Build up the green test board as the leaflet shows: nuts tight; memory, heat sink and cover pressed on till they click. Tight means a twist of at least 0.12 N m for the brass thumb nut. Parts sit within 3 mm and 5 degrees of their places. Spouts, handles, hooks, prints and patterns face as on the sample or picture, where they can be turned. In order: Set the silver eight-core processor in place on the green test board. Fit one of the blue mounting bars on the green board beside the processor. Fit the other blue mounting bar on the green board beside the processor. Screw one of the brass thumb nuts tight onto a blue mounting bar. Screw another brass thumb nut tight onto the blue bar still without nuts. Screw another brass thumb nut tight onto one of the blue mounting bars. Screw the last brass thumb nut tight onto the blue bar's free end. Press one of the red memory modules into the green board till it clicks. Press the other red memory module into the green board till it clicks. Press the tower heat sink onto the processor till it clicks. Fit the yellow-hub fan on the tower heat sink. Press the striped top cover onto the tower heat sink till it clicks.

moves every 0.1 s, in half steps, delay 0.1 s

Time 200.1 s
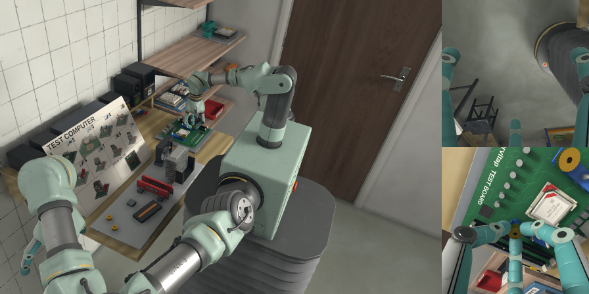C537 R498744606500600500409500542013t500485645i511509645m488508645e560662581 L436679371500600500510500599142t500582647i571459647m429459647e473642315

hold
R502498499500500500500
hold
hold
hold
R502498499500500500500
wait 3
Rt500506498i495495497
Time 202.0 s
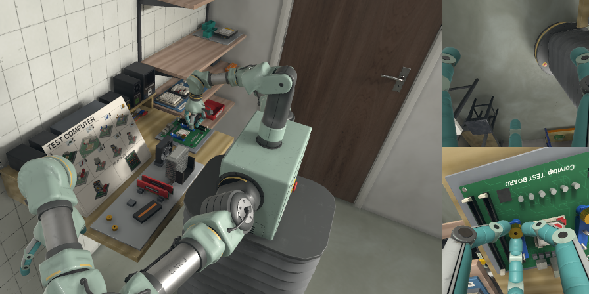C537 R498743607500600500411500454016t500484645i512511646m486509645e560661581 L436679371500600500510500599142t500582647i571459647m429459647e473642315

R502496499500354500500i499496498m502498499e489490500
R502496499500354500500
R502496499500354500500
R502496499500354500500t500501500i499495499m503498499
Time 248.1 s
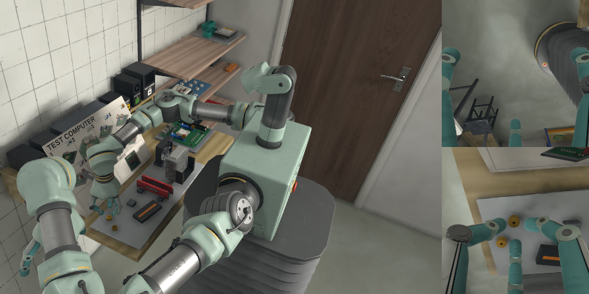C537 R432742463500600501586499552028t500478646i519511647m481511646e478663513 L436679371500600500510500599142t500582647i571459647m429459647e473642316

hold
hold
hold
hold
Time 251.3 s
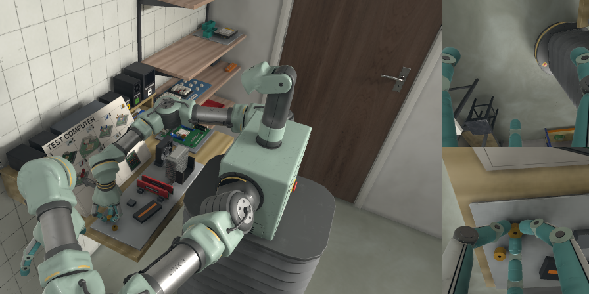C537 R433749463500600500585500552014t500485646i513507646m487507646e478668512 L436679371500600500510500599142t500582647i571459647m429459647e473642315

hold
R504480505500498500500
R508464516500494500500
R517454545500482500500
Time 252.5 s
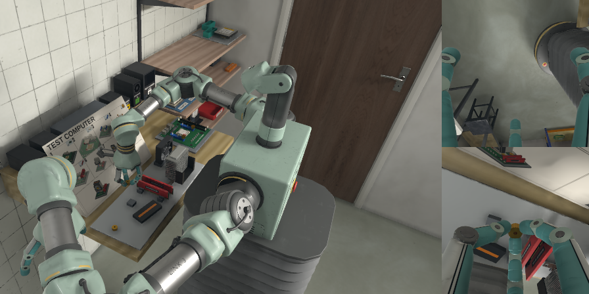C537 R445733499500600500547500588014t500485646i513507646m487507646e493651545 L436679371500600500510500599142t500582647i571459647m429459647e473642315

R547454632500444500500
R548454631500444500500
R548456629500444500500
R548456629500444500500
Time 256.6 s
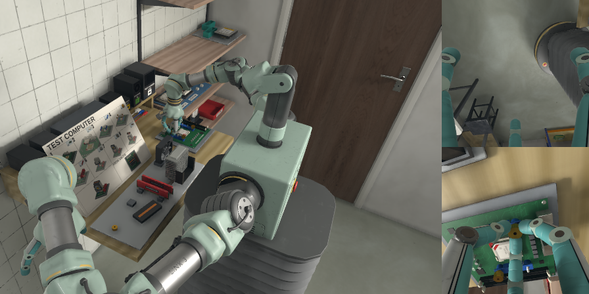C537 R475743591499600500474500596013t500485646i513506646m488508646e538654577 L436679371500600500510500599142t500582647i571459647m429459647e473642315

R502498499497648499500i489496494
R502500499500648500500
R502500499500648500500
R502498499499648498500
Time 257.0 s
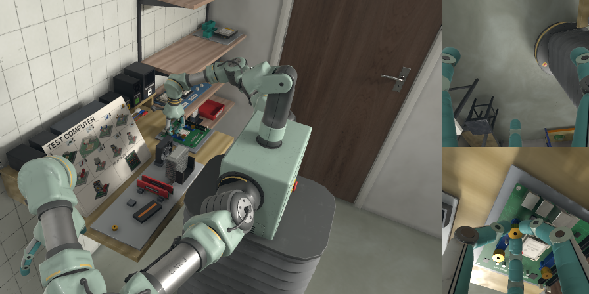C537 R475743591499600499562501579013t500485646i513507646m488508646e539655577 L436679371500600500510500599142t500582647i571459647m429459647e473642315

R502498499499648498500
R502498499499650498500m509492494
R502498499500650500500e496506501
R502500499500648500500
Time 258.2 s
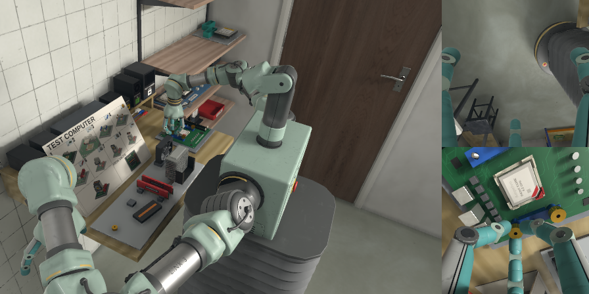C537 R475743591499600500498500400013t500485646i513507646m487507646e540657578 L436679371500600500510500599142t500582647i571459647m429459647e473642315

R502498499497650499500
R502498499497648499500i489495495m510494495
R502498499499648498500
R502498499500648500500
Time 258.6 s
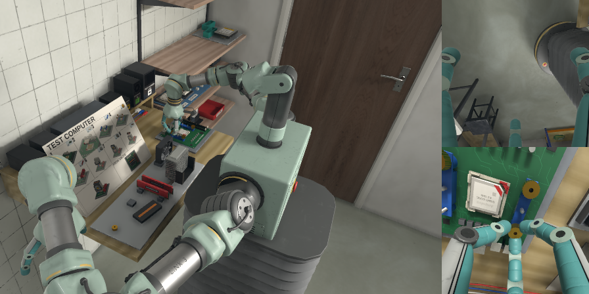C537 R475743591500600499424499435014t500485646i513507646m487507646e541659578 L436679371500600500510500599142t500582647i571459647m429459647e473642315

R502498499500648500500
R502498499500640500500e496508500
R502500499499602498500
R502500499500558500500
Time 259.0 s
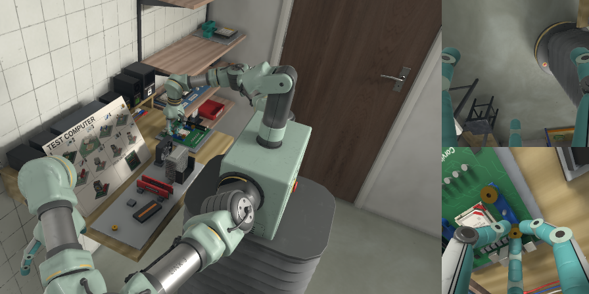C537 R475743591499600499400499501014t500485646i513507646m487507646e541661578 L436679371500600500510500599142t500582647i571459647m429459647e473642315

R502498499500524500500
R502498499
hold
hold
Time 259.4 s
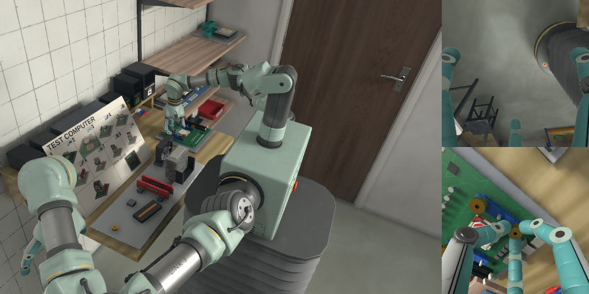C537 R475743591499600499403500526013t500485646i512507646m487507646e541660578 L436679371500600500510500599142t500582647i571459647m429459647e473642315

R502498499500496500500t500504498i494498498m505497498
R504498500502486499500t500501500i499500500m501500500
R504498500502448499500t500498500i501501500m499501500
R504496499502406499500t500497500i502501500m498501500
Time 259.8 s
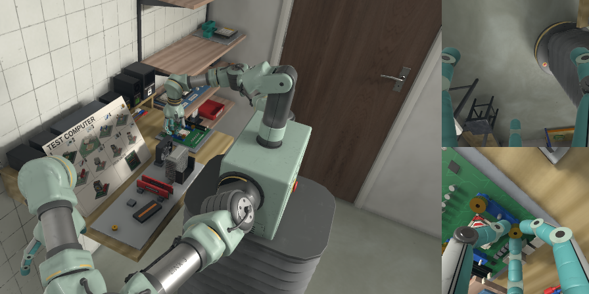C537 R475743591500600500402500517016t500484647i514508647m486508647e541660578 L436679371500600500510500599142t500582647i571459647m429459647e473642315

R502494499500374500500i502501499m498501499
R502494499500360500500
R502494499500356500500
R502494499500354500500i501500500m499501500
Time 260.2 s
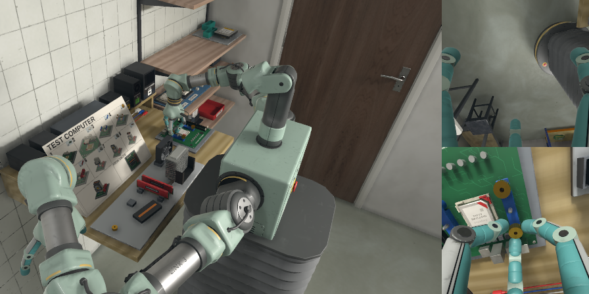C537 R475742591500600500415500447020t500482646i515509646m484509646e541659578 L436679371500600500510500599142t500582647i571459647m429459647e473642315

R502496499500354500500e490488497
R502498499500352500500t500499500i501500501
R502498499501354502500
R502496499500354500500
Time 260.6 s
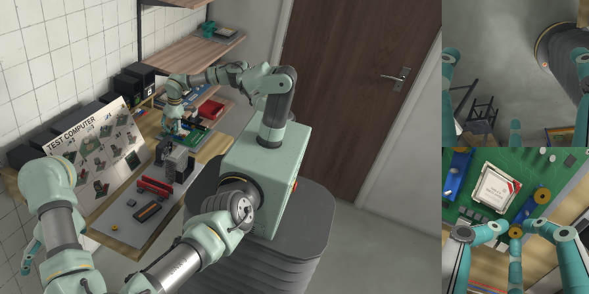C537 R475742591500600500481500402022t500481646i516509647m484509646e540657578 L436679371500600500510500599142t500582647i571459647m429459647e473642315

R502496499500354500500m500500501
R502496499500352500500
R502496499500352500500
R502498499500352500500
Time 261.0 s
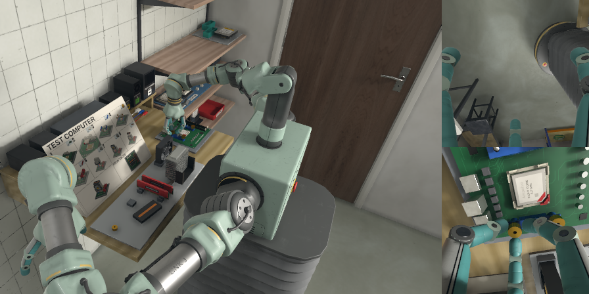C537 R475742591500600500559500420022t500481646i516509647m483510647e540656578 L436679371500600500510500599142t500582647i571459647m429459647e473642315

R502498499500354500500e490492495
R502498499500354500500
R502498499501354502500
R504498499501354502500
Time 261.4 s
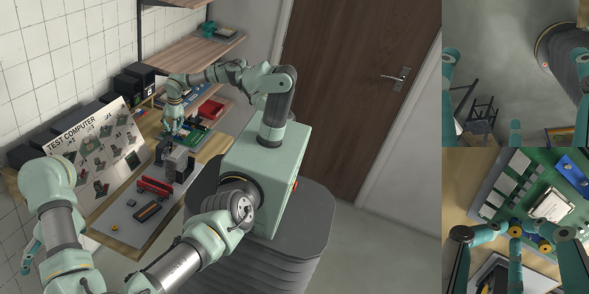C537 R475742591500600500599500489022t500481646i516509647m483510647e539655578 L436679371500600500510500599142t500582647i571459647m429459647e473642315

R504498499500354500500
R502496499500352500500
R502496499500352500500
R502498499500352500500
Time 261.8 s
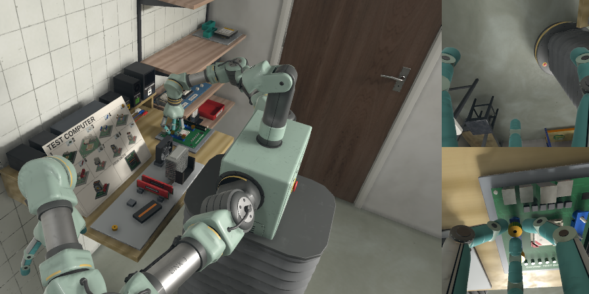C537 R475742591500600500576500566022t500481646i516509647m483510647e539654578 L436679371500600500510500599142t500582647i571459647m429459647e473642315

R502498499500354500500
R502498499500354500500
R502498499500354500500e490492495
R503500501500354500500
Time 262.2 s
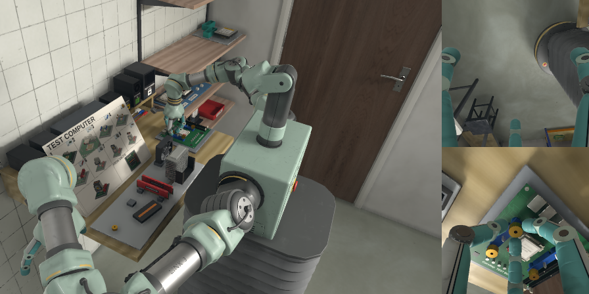C537 R475742591500600500503500600022t500481646i516509647m483510647e538653577 L436679371500600500510500599142t500582647i571459647m429459647e473642315

R502502499500354500500
R502502499500360500500
R502502499500398500500
hold
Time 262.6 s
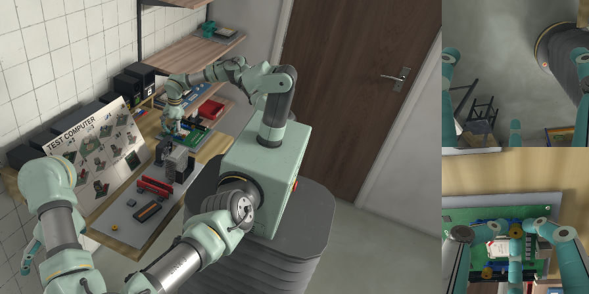C537 R475743591500600500438500579022t500481646i516509647m483510647e538653577 L436679371500600500510500599142t500582647i571459647m429459647e473642315

R502498499500478500500
hold
hold
hold
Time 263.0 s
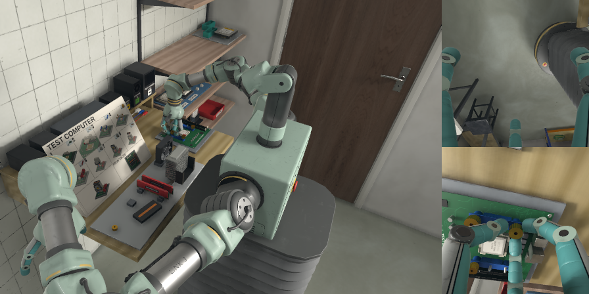C537 R475743591500600500426500568022t500481646i516509647m483510647e538653577 L436679371500600500510500599142t500582647i571459647m429459647e473642315

R502496499500504500500t500505500i495497500m505497500
R502496499500514500500
R502496499500552500500t500505500i495497499m505497499
R504498499500594500500t500501500i498499499m502499499
R504498499500626500500t500503498i493497497m506496497
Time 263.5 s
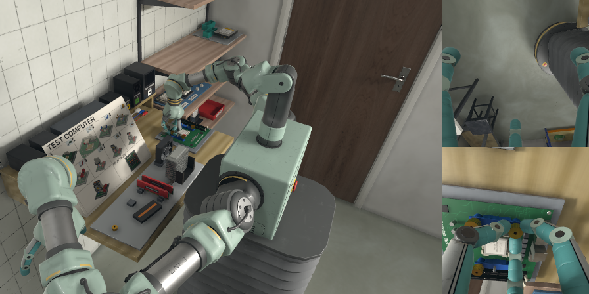C537 R475743591500600500438500578016t500484647i514507648m486508648e538653577 L436679371500600500510500599142t500582647i571459647m429459647e473642315

R504498499500638500500t500507496i489495494m510494494
R502498499500644500500t500509496i486493493m512492493
R502498499501646502500e493502498
R502496499501646502500m511494494
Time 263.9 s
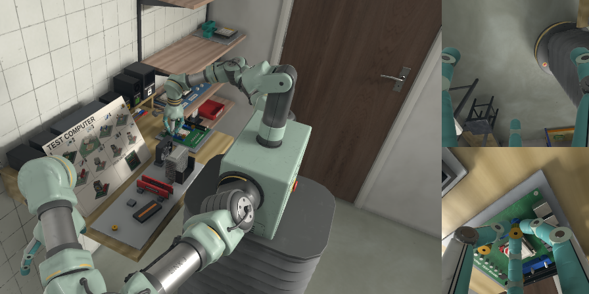C537 R475743591500600500509500600013t500485646i513507647m487507646e538654577 L436679371500600500510500599142t500582647i571459647m429459647e473642315

R502496499500646500500t500508496
R502496499500646500500
R502498499500646500500
R503496501500646500500
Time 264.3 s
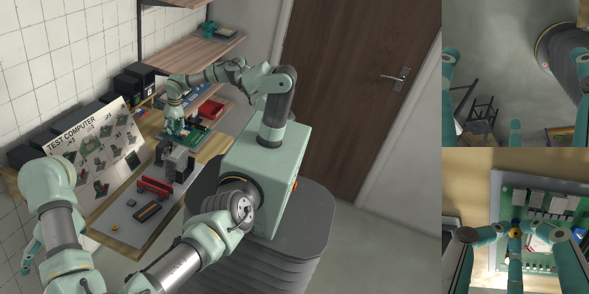C537 R475743590500600500579500561013t500485646i513507647m487507646e538654577 L436679371500600500510500599142t500582647i571459647m429459647e473642315

R504496500500646500500
R504496500500648500500
R504498500500648500500
R502498499500646500500
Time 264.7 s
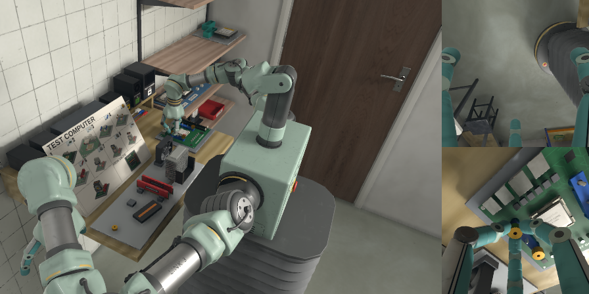C537 R475743590500600500596500474013t500485646i513507647m487507646e539656578 L436679371500600500510500599142t500582647i571459647m429459647e473642315

R504498499500646500500
R504496500500646500500e494504500
R504496500500646500500
R504496500500646500500
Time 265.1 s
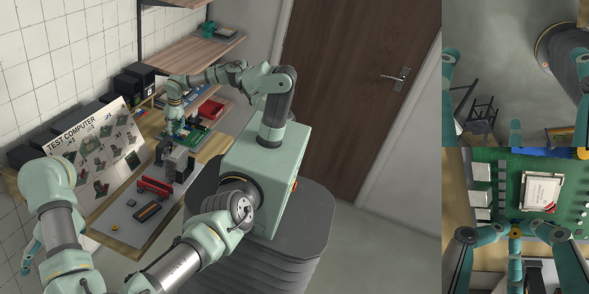C537 R475743591500600500547500412013t500485646i512507647m487507647e540656578 L436679371500600500510500599142t500582647i571459647m429459647e473642315

R504496499500646500500
R504498499500646500500
R504498499500646500500
R504498499500648500500
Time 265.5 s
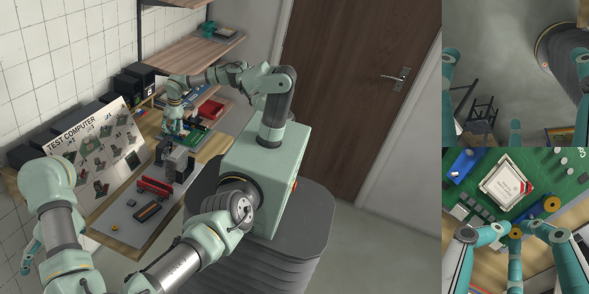C537 R475743591500600500477500403013t500485646i512507647m487507647e540657578 L436679371500600500510500599142t500582647i571459647m429459647e473642315

R504496499500648500500
R504496499500646500500e493504498
R504496499500646500500
R504498499498646501500
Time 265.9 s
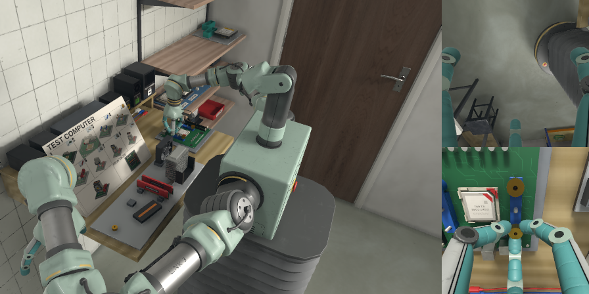C537 R475743591500600500408500460013t500486646i513507647m487507647e541659578 L436679371500600500510500599142t500582647i571459647m429459647e473642315

R504498499498640501500
R504496499500602500500
hold
R504496499500522500500
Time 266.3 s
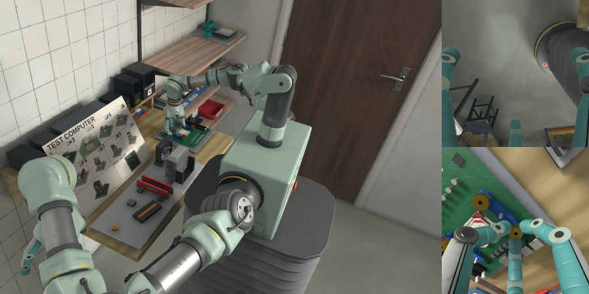C537 R475743591500600500402500519013t500486646i513507647m487507647e541660578 L436679371500600500510500599142t500582647i571459647m429459647e473642315

hold
hold
hold
R502496499500496500500t500504498i494496496m506497497
R502496499500486500500t500499500i499500500m501500500
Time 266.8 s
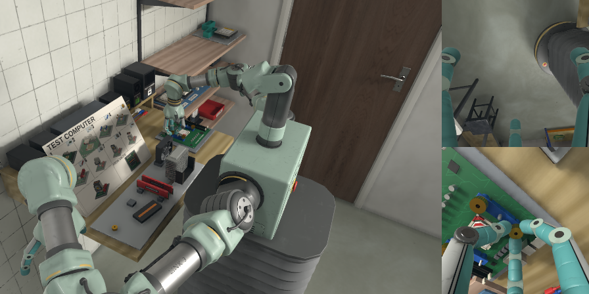C537 R475743591500600500403500524013t500486646i513507647m487507647e541660578 L436679371500600500510500599142t500582647i571459647m429459647e473642315

R502496499500448500500t500498500i501501500m499501500
R501494497500406500500t500497500i502501500m498501500
R502492499500374500500m498501500
R502492499500360500500t500499500i502500500
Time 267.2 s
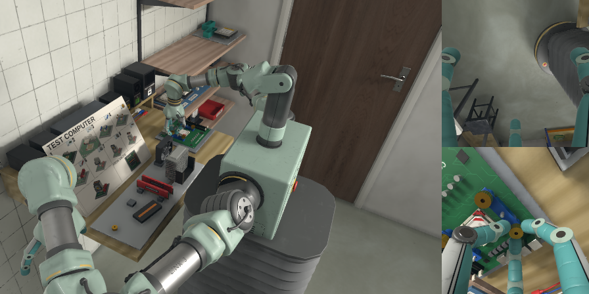C537 R475743591500600500400500501018t500484646i515509648m485508647e541660578 L436679371500600500510500599142t500582647i571459647m429459647e473642315

R502494499500356500500m499501500
R502496499501354502500t500499500i502501499
R502496499501354502500i501501499e491486499
R504498499500354500500i500500499
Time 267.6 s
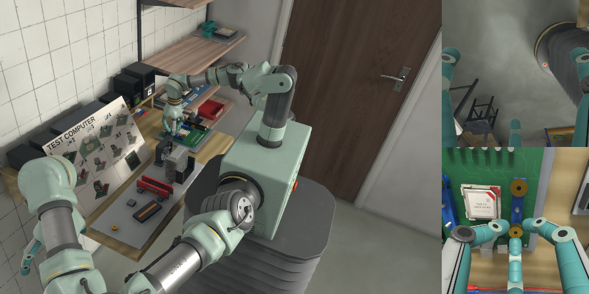C537 R475742591500600500437500423021t500482646i517510647m484509647e541658578 L436679371500600500510500599142t500582647i571459647m429459647e473642315

R502496499500354500500t500499501
R502496499502354499500
R502496499500352500500
R502498499500352500500
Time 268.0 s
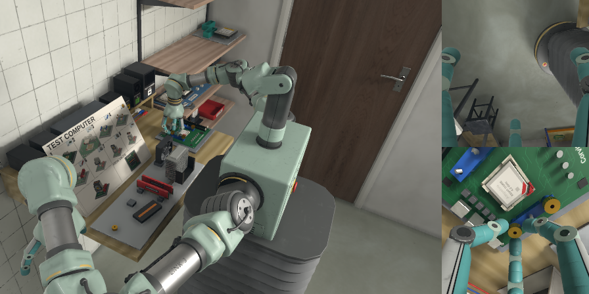C537 R475742591500600500503500400022t500481647i517510646m484509647e540656578 L436679371500600500510500599142t500582647i571459647m429459647e473643315

R502498499500354500500
R502498499501354502500
R502498499501354502500
R502498499500354500500
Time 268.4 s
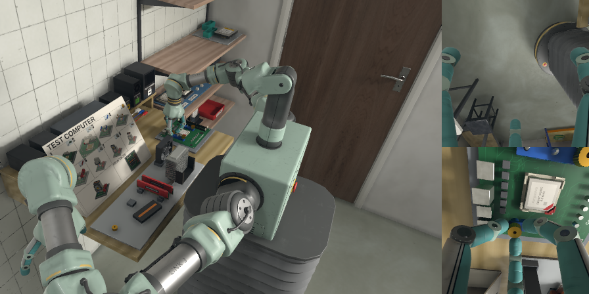C537 R475742591500600500582500443022t500481647i517510646m484509647e540656578 L436679371500600500510500599142t500582647i571459647m429459647e473643315

R502496499500354500500
R502496499500354500500e488492496
R502496499500352500500
R502498499500352500500
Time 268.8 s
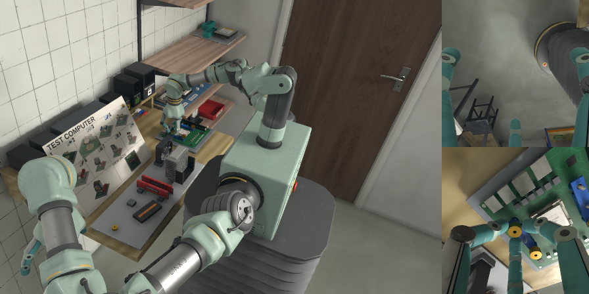C537 R475742591500600500599500511022t500481647i517510646m484509647e539655578 L436679371500600500510500599142t500582647i571459647m429459647e473643315

R502498499500354500500
R504498499500354500500
R504498499500354500500
R504498499500354500500
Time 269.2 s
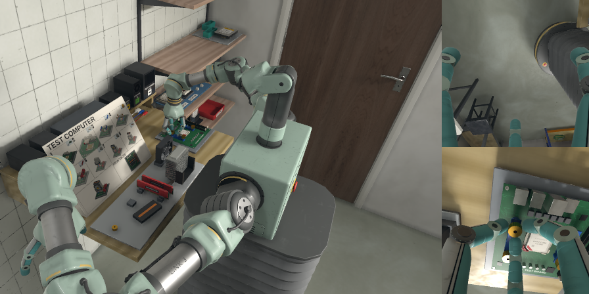C537 R475742591500600500551500586022t500481647i517510646m484509647e538654577 L436679371500600500510500599142t500582647i571459647m429459647e473642315

R502498499500354500500
R502500499500354500500
R502502499500354500500
R502502499500360500500
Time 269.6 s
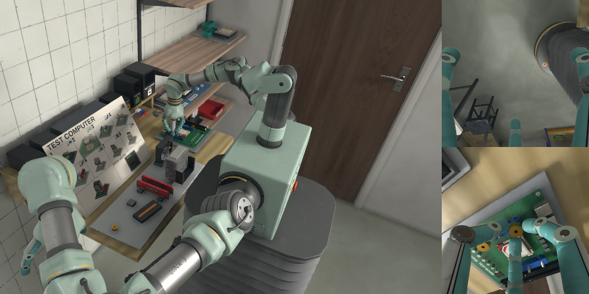C537 R475742591500600500482500598022t500481647i517510646m484509647e538653577 L436679371500600500510500599142t500582647i571459647m429459647e473642315

R502500499500398500500e488496496
hold
R502498499500478500500
hold
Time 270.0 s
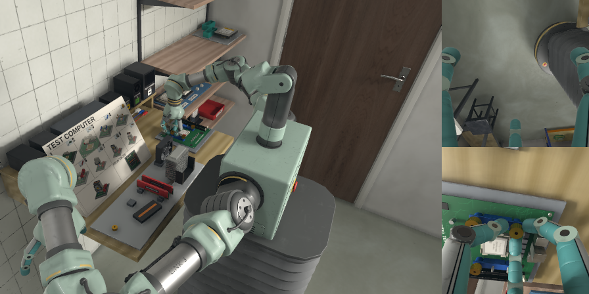C537 R475743591500600500428500569022t500481647i517510646m484509647e538653577 L436679371500600500510500599142t500582647i571459647m429459647e473642315

hold
hold
R502498499500504500500t500506500i496498500m505497500
R502498499500514500500
R502498499500552500500t500506499i496498500m506497499
